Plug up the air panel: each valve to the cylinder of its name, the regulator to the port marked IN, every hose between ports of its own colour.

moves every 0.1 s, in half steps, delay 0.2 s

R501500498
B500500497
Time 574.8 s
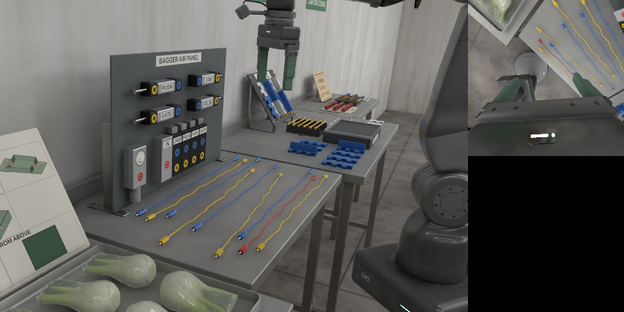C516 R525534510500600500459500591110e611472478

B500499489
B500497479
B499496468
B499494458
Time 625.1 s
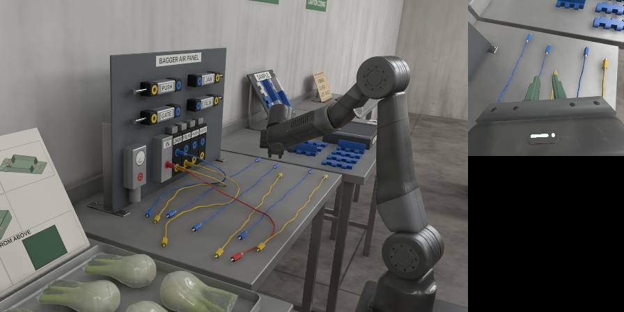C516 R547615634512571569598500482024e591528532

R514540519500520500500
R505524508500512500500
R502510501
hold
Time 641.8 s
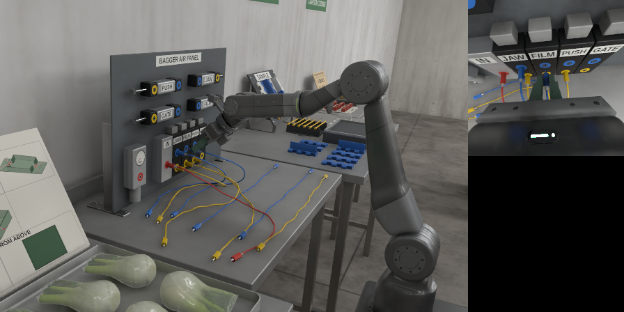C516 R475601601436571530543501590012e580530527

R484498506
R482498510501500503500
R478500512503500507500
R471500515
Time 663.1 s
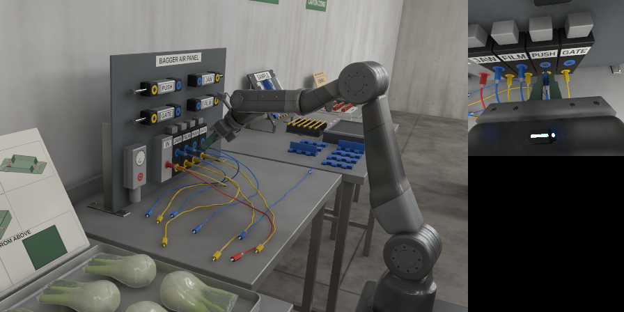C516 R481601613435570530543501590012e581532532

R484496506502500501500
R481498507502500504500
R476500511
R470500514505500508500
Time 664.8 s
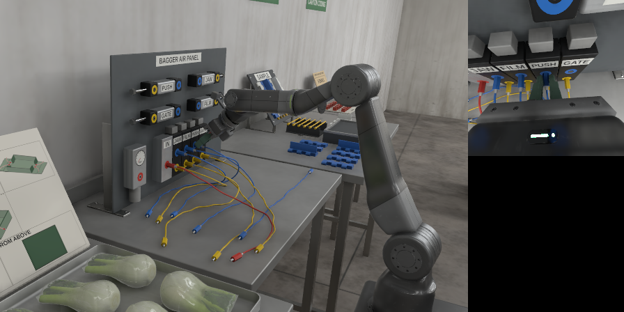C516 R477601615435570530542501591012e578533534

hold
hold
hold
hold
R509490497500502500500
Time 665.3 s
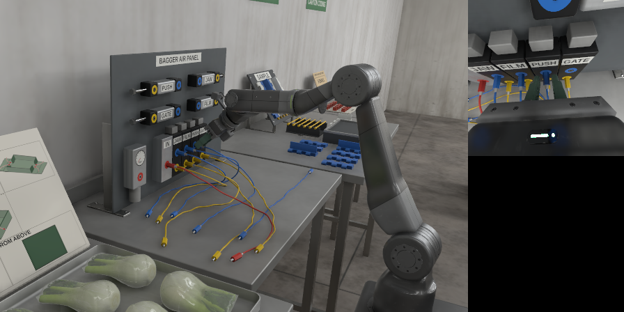C516 R478601614435570530542501591024e579533533

R525476490500510500500
R548464488500520500500
R568460494500528500500
R582466506500532500500
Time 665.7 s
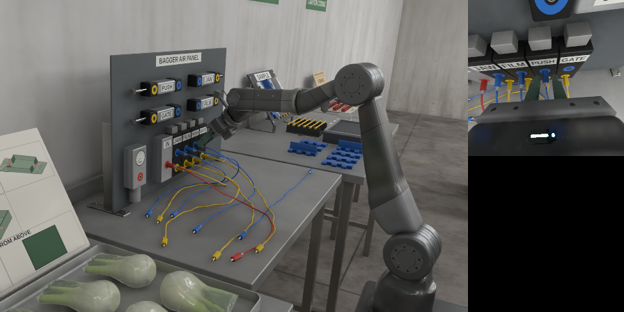C516 R481598613437570533547501588024e583530530

R591478518500536500500
R594490528501536498500
R594498532501536498500
R591506536500536500500
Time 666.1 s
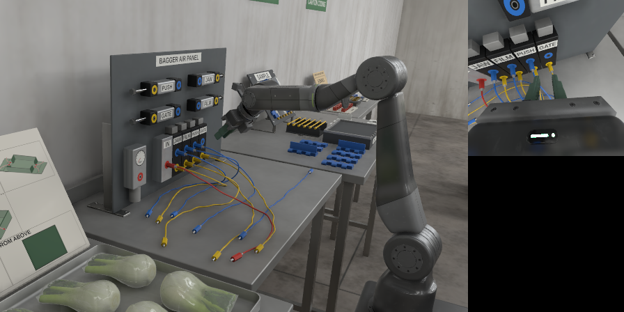C516 R499592615447570547567501574024e594525523

R590510537500536500500
R590514537500538500500
R587516538500538500500
R586518540500536500500
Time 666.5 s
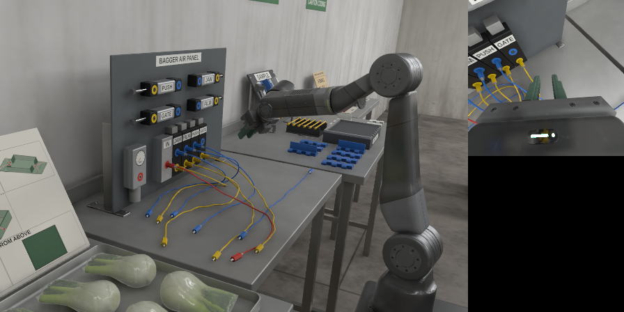C516 R519593623462571560585501553024e599524522

R586522540499536497500
R587524538501536498500
R586524540500536500500
R586526540500536500500
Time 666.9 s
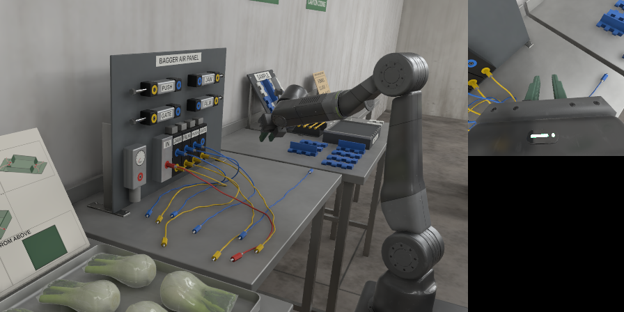C516 R538598632480571567596500528024e601524524

R584528540501538498500
R584530540501538498500
R581532541500536500500
R579536540500536500500
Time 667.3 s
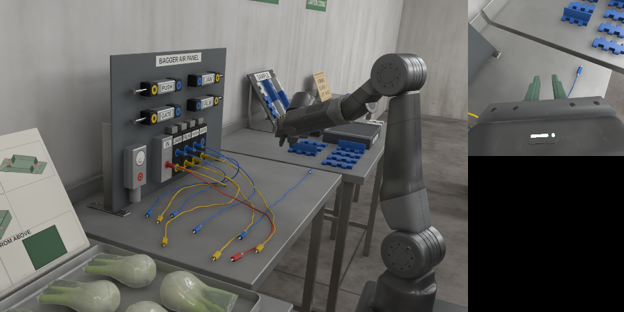C516 R559605642502571571600500497024e600525530

R576542540500536500500
R569546538501534498500
R555550533501532498500
R537548527500526500500
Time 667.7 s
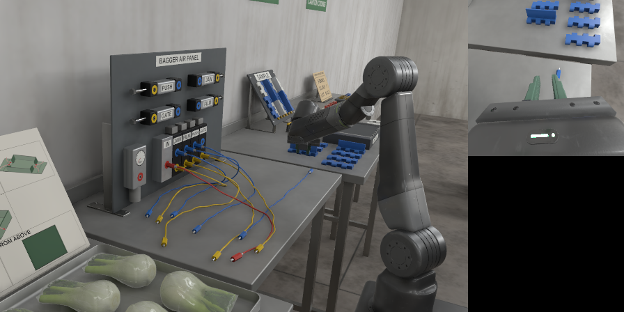C516 R574613650518571568597500474024e598529540

R518540516500520500500
R508526505501512498500
R502510501
hold
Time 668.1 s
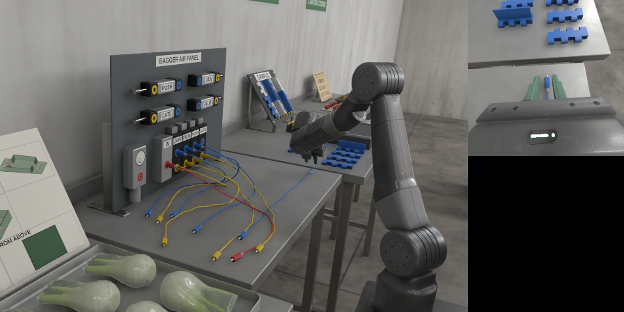C516 R581623655530571563590500457024e594533548

hold
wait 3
R501498496
hold
R499496497
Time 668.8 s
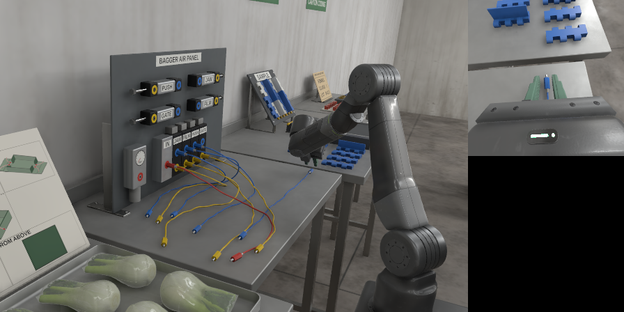C516 R581623656531571564590500457024e594533548

hold
hold
R501514498
R501528498
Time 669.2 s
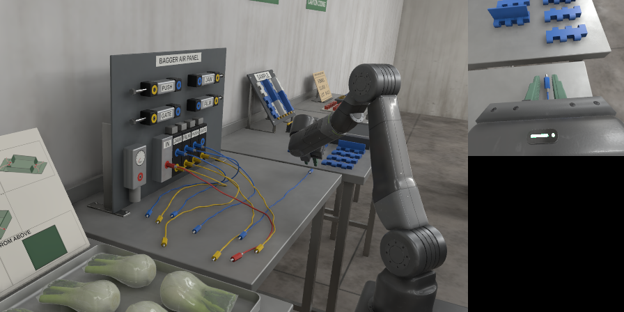C516 R581623656531571564590500457024e594533548

R501532498
R501526496
R501514496
hold
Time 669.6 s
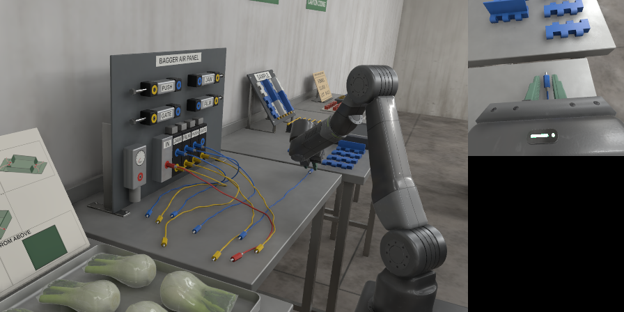C516 R581629656531571564590500457024e592535551

hold
R501498498501500503476
hold
R501498498500500500500
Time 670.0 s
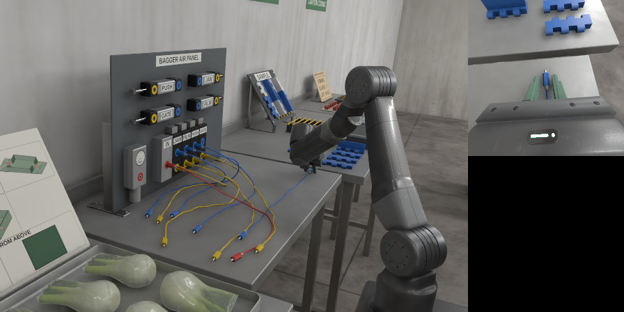C516 R581630655530571564590500457024e592535551

R499498497
hold
hold
R499494497
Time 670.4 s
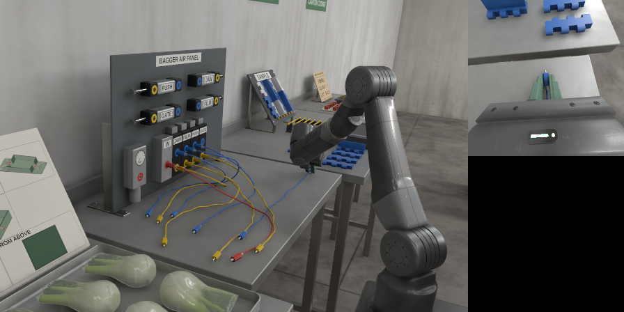C516 R581630655530571564590500457012e592535551

R498474499500492500500
R493452496500482500500
R475436486500474500500
R453432477502466501500
R438438471502462501500
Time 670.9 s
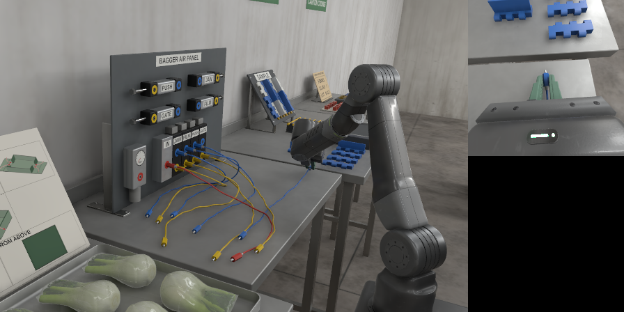C516 R578622655523571567595500468012e596531545

R430448469500462500500
R424456467500462500500
R421460463500462500500
R420464462500460500500
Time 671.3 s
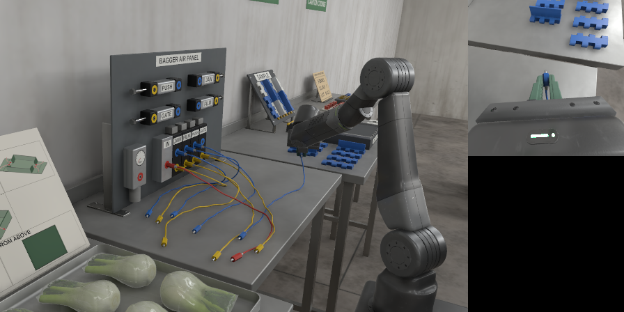C516 R563610648503571571600500496012e598527535

R418468461500460500500
R418472461500462500500
R418476461500462500500
R415478461499460502500
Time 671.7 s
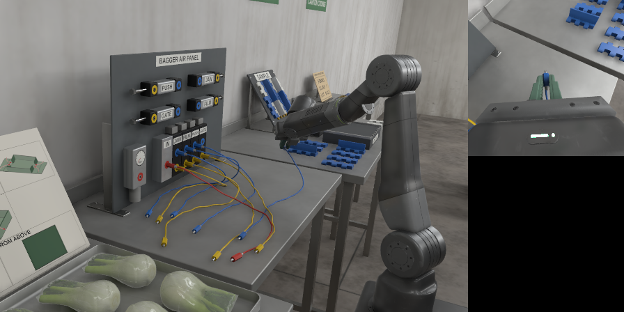C516 R545603640483571569597500525012e599525529

R415480461499460502500
R415484461500462500500
R414486463500462500500
R413490465500460500500
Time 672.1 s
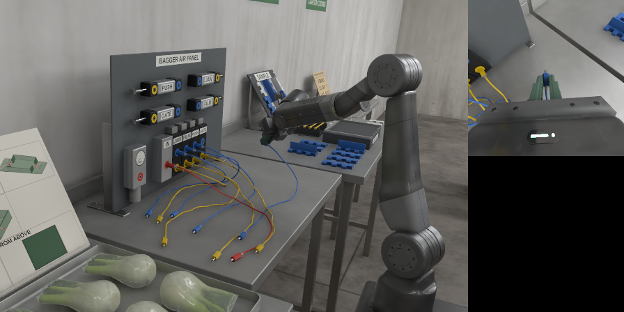C516 R526599632463571561586500552012e597525527

R412494467500460500500
R411498468500462500500
R412500471500462500500
R416504479500462500500
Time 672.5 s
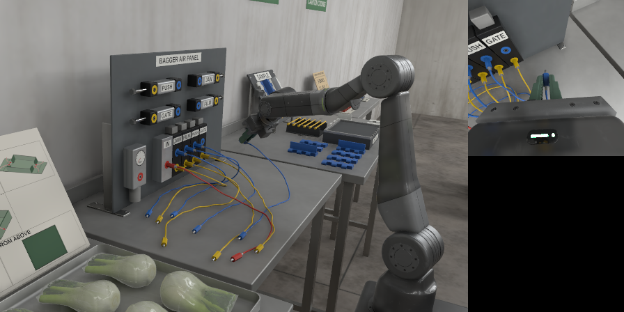C516 R507598625448571547567500574012e592527529

R425506487500466500500
R444508497500474500500
R465508506499482502500
R485504505
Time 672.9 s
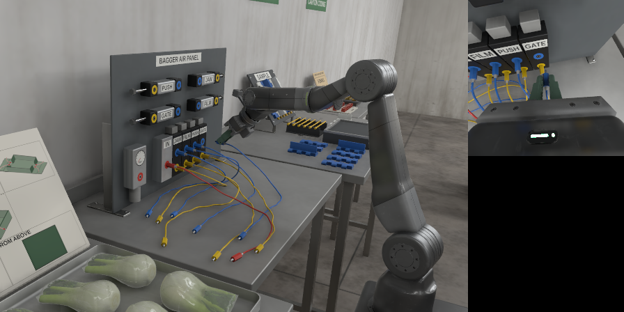C516 R491600623439571534549500587012e584531535

R497500501
hold
hold
hold
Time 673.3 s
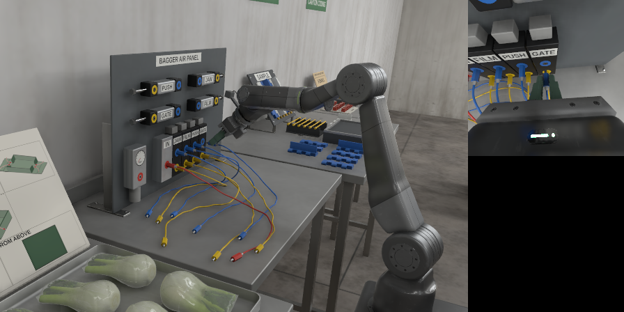C516 R488601624436571531544501590012e582532537

hold
hold
R503498499
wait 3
R494498501
R487498506
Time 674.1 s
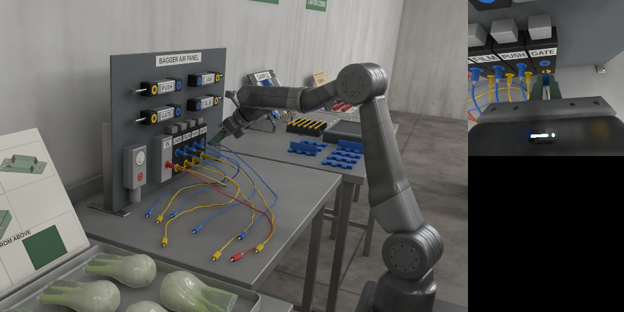C516 R488601624436571531544501590012e582532537

R484498506
R485498505
R485498505
R484500506
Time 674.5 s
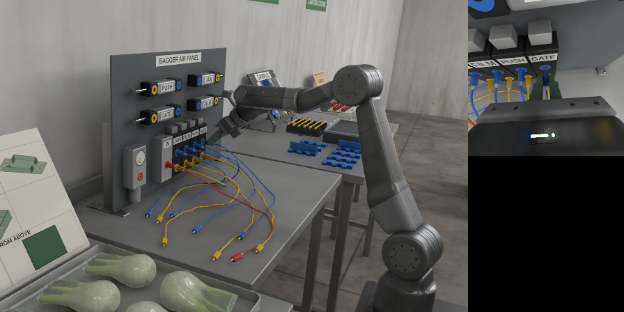C516 R485601626436571531544501590012e580534538

R481500507501500503500
R476500511501502506500
R470502514505502508500
R466502516
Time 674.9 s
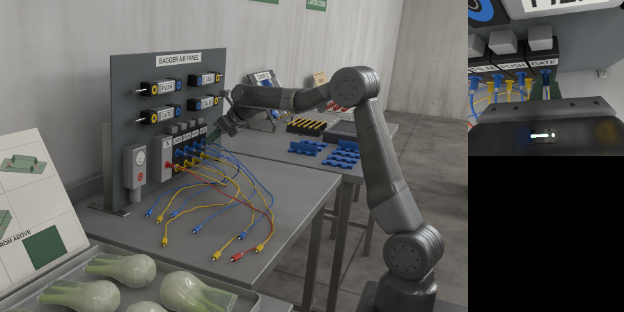C516 R484601626437571530544502590012e578535540

R466502516505500508500
R472502513
R483500508504500505500
R493500503502502504500
